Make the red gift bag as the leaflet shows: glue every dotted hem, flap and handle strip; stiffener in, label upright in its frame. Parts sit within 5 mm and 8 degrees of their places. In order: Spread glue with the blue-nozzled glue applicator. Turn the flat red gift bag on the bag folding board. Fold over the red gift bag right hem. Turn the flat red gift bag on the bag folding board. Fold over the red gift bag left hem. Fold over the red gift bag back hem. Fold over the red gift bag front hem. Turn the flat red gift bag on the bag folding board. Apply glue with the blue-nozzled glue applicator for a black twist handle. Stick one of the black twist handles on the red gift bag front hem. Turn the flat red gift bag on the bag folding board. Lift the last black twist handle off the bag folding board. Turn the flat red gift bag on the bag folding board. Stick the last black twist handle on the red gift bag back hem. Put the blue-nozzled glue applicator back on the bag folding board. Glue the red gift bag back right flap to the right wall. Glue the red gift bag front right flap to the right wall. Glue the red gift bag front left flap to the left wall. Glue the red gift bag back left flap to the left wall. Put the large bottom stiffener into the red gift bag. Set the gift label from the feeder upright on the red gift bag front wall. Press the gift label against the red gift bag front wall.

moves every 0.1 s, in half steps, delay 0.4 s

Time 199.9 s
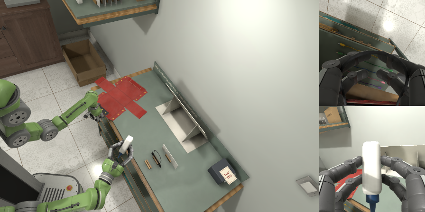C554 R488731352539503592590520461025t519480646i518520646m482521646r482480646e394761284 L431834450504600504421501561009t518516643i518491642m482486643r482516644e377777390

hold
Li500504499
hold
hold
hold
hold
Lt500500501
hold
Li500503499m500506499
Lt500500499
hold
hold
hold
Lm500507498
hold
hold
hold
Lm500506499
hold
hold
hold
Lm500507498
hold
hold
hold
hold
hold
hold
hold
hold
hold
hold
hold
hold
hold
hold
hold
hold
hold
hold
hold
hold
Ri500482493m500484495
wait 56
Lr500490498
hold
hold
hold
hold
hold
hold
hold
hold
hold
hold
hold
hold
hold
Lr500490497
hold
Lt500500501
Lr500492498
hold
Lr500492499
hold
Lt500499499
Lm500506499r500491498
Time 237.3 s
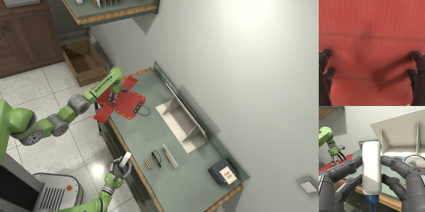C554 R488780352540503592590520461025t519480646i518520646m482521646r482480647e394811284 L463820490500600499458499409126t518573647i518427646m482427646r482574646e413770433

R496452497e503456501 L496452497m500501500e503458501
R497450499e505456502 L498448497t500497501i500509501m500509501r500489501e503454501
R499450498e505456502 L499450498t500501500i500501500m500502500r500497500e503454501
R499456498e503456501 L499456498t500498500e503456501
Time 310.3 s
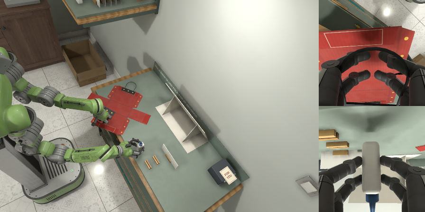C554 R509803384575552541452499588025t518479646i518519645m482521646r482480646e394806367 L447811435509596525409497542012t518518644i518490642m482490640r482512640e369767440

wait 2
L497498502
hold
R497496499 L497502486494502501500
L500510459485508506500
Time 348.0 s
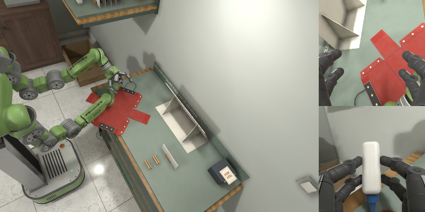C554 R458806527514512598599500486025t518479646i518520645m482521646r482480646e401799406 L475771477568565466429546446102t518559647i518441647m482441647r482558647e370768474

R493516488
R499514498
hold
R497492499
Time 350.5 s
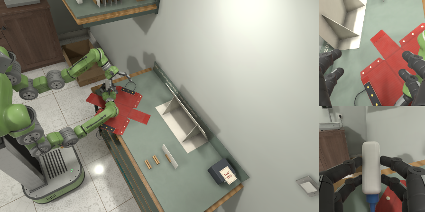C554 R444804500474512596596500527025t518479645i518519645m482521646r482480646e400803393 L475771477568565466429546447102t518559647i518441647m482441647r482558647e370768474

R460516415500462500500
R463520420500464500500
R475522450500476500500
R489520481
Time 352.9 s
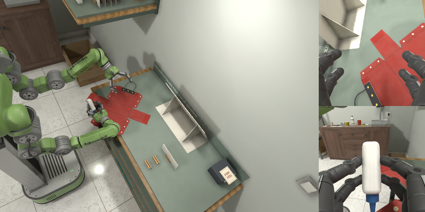C554 R424807457434513574575500566025t518479645i518519645m482521646r482480646e394804380 L475771477567566466429546447102t518559647i518441647m482441647r482558647e370768474

R487518468
R494518490
R497516499
R498508501
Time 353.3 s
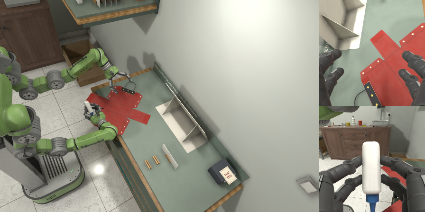C554 R421805448435513575575500566025t518479645i518519645m482521646r482480646e390804377 L475771477568565466429546447102t518559647i518441647m482441647r482558647e370768474

R497494499
R497484499
R497486499
hold
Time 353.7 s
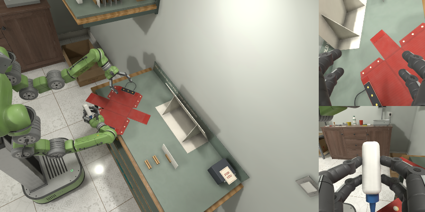C554 R420808445435512575575500566025t518479645i518519645m482521646r482480646e387804375 L475771477567566466429546447102t518559647i518441647m482441647r482558647e370768474

hold
hold
hold
R499476498
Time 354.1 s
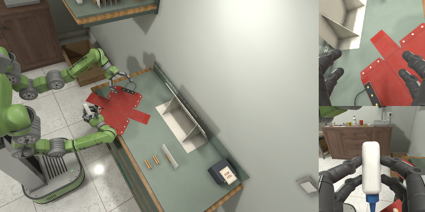C554 R420806445434513574575500566025t518479645i518519645m482521646r482480646e387804375 L475771477568566466429546447102t518559647i518441647m482441647r482558647e370768474

R499458498
R497468499
hold
R498498501501500502500
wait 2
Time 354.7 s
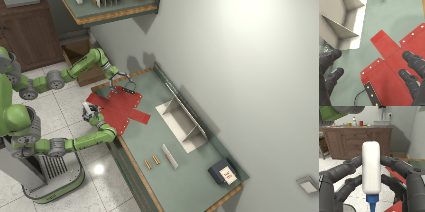C554 R420802445435513575575500566025t518479645i518519645m482521646r482480646e388803375 L475771477568566466429546447102t518559647i518441647m482441647r482558647e370768474

B501500500
B507496500
B518490500
B531484500
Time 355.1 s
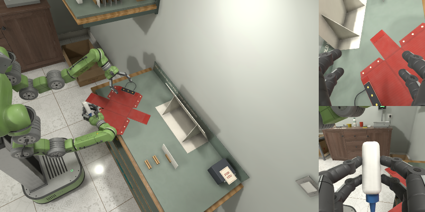C554 R420801446434512575575500566025t518479645i518519645m482521646r482480646e388802375 L475771477567566466429546447102t518559647i518441647m482441647r482558647e370768474

B541479500
R509502500 B546476500
B546476501
B541479501
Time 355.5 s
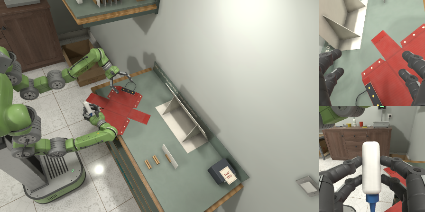C554 R422800446435512575575500566025t518479645i518519645m482521646r482480646e392802376 L477770477568565466429546447102t518559647i518441647m482441647r482558647e374768474

B531484500
B519490500
hold
hold
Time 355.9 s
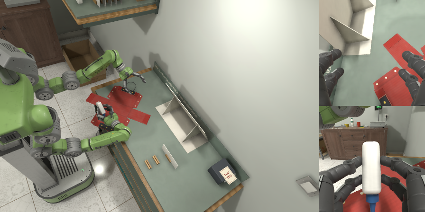C554 R445801447434512575575501566025t518479645i518519645m482521646r482480646e413802377 L500772479567566466429545446102t518559647i518441647m482441647r482558647e394768476

hold
hold
hold
hold
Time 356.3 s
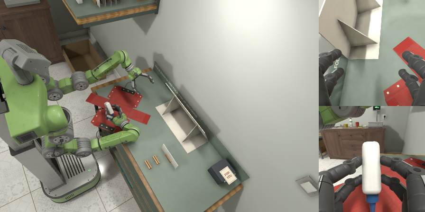C554 R456801448434512574575500566025t518479645i518519645m482521646r482480646e423802378 L511771480567566466429545446102t518559647i518441647m482441647r482558647e404768476

hold
hold
hold
hold
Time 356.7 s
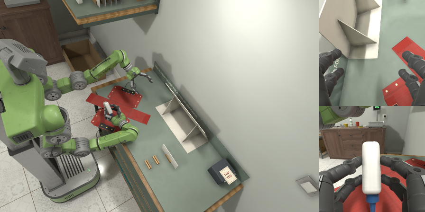C554 R454800448434512574575500566025t518479645i518519645m482521646r482480646e423802378 L509771480568565466429546446102t518559647i518441647m482441647r482558647e404768476

R526500518506500490500 L497468502499498503500
R555500538511500478500 L497436504497494506500
R576500550516500466500 L496410505494486510500
R581500556520500457500 L494400506493482513500
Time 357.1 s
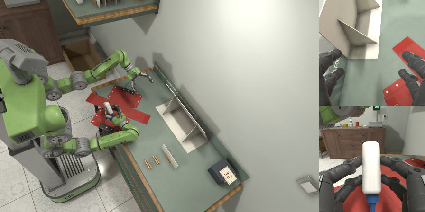C554 R455800448434512574575500566025t518479645i518519645m482521646r482480646e423802378 L509771480568565466429546446102t518559647i518441647m482441647r482558647e404768476

R586498560522500449500 L493400504494482515500
R588496563525502443500 L492410502495484512500
R586496564529502436500 L494428501497488506500
R583496564528502432500e534488520 L494444501497494504500e516460505
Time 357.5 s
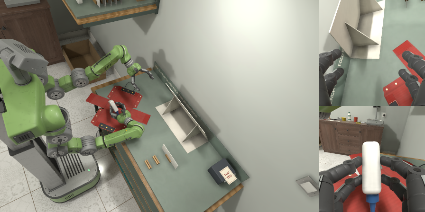C554 R465801455436516575573485566025t518479645i518519645m482521646r482480646e433801382 L509760481566568468430541442102t518559647i518441647m482441647r482558647e407759477

R579494564527502430500 L494468501
R576494563525502429500 L497488502
R573494562521504427500
R570496560520506425500
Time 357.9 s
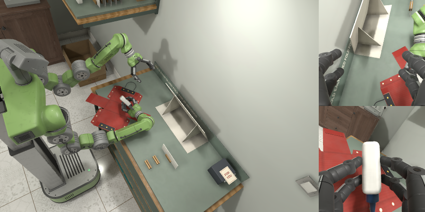C554 R484801468444526578559446560025t518479645i518519645m482521646r482480646e449797390 L508741482564572473434533432102t518559647i518441647m482441647r482558647e410743477

R566494557517506424500
R563494559513506424500
R561494560507508423500
R558494559503510423500
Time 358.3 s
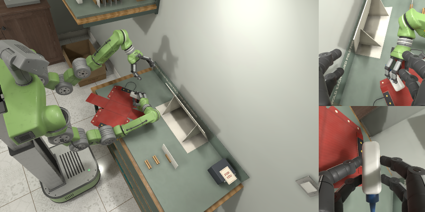C554 R501801482460536584522415547025t518479645i518519645m482521646r482480646e457793396 L508737482563572473434532432102t518559647i518441647m482441647r482558647e412740478

R555496559498510426500
R554496559492512427500
R553498562484514426500
R550500561478514428500
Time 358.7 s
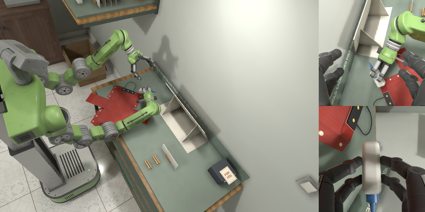C554 R516800495485543589474411538025t518479645i518519645m482521646r482480646e460792402 L508737482564572473434532432102t518559647i518441647m482441647r482558647e412740478

R547504561471516431500
R542506559465516437500
R535510554463516445500
R524514544464514456500
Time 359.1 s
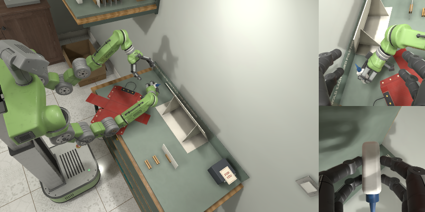C554 R530800507516548586436439546025t518479645i518519645m482521646r482480646e459790410 L508737482564572473434532432102t518559647i518441647m482441647r482558647e412740478

R512524525478510473500
R502532508
R496534497
R497524495t500511496 L498498497
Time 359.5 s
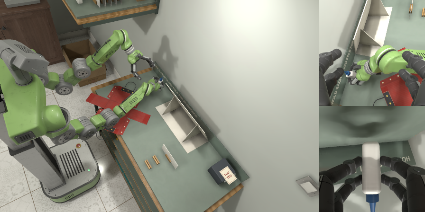C554 R540803520547554570423485562025t518479645i518519645m482521646r482480646e457783422 L508737482564572473434532432102t518559647i518441647m482441647r482558647e412740478

R496516497
R497512499
R497504499
hold
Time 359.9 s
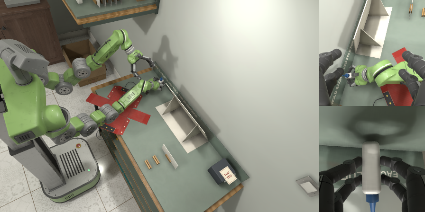C554 R543809523556554563425500566025t518479645i518519645m482521646r482480646e455781426 L508737482564572473434532432102t518559647i518441647m482441647r482558647e412740478

hold
hold
hold
R498500497 L498498497
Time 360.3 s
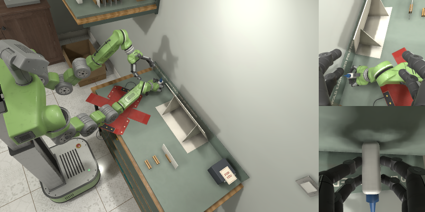C554 R542812523556554563425500566025t518479645i518519645m482521646r482480646e455782426 L508737482564572473434532432102t518559647i518441647m482441647r482558647e412740478

hold
R500500496
hold
R498500497 L499500498
hold
Rt500506498i500491497m500491497r500509497 L496500480499502498500t500493500i500505500m500505500r500495500
R498500497497500499500t500501500i500499500m500499500r500501500 L489500451495504496500t500488500i500511500m500511500r500489500
Rt500499500i500501500m500501500r500499500 L484502429491508491500t500489500i500512500m500512500r500488500
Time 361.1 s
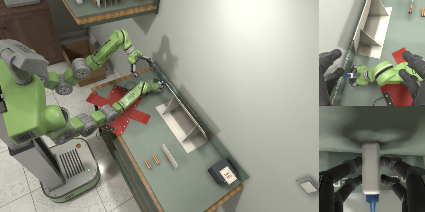C554 R543812523556554563425500566025t518479645i518519645m482521646r482480646e455782426 L508737482564572473434532432102t518559647i518441647m482441647r482558647e412740478

Rt500498500i500501500m500501500r500499500 L481504417484514488500t500493500i500512500m500512500r500488500
R496498497t500498500i500501500m500502500r500498500e503494501 L482504423484514488500i500512500m500512500r500488500e491548484
R494492494t500497500i500502500m500502500r500497500e498502497 L485504435489510492500t500497500i500512500m500512500r500488500
R489488488t500491500i500510500m500509500r500490500e499502498 L489502456494506497500t500495500i500512500m500512500r500488500e506528490
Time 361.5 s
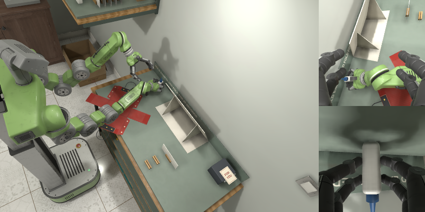C554 R543812522556555563425500566027t518478646i518521646m482522646r482479646e455782426 L507737475565570470434532432085t518550647i518448647m482448647r482551647e411742476

R483482482t500486501i500516501m500514501r500485501e490520487 L494500476t500492500i500512500m500512500r500488500e508510498
R477474476t500487501i500516501m500515501r500485501 L496500493500502500500t500490500i500512500m500512500r500488500e505504502
R473472472m500510500r500490500 L497500499t500488500i500512500m500512500r500488500
R471458468t500496500 Lt500488500i500513500m500512500r500488500
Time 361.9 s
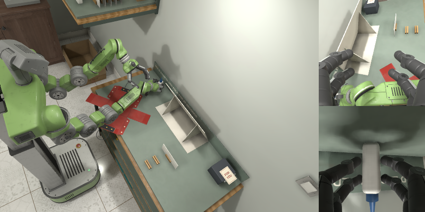C554 R542812522556555562425501566032t518475646i518523646m482524646r482476646e455782426 L504738460567562459431531435066t518544647i518463647m482462647r482537647e407751471

R465456462 Lt500488500i500512500m500512500r500489500
R473460467m500501500 Lt500488500i500506500m500505500r500494500
R486478483 Lt500488500i500504500m500505500r500495500
Lt500497499i500507498m500507498r500493498
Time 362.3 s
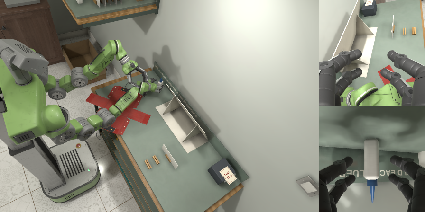C554 R537806516556555562425501566063t518460647i518540647m482539647r482460647e451787422 L503738459566562458430531435038t518531647i518477647m482477647r482523647e408753471

Lt500498500i500502500m500503500r500498500
Lt500498499i500503499m500502499r500498499
Lt500492498i500507497m500507497r500493497
Lt500499500i500499500m500499500r500501500
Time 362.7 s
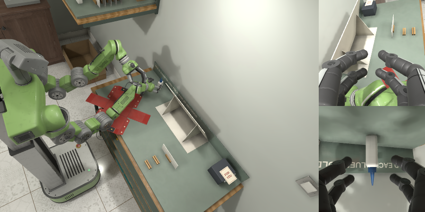C554 R533800511556555562425501566065t518459647i518540647m482541647r482459646e448791418 L503738458566562458430531435014t518516647i518486647m482485647r482514647e408753471

R497496499 Lt500498499i500503499m500503499r500497499
Lt500501501i500495502m500495502r500505502
R498496501
hold
